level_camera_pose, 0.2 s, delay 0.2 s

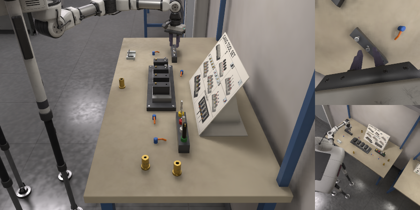R 95 667 1556, 0 100 1, -87 0 50, 30. Base. Camera 1610, 0 57 82, 100 0 0
R524667639500600501413500550030 B500500500

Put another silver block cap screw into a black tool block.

R524670639
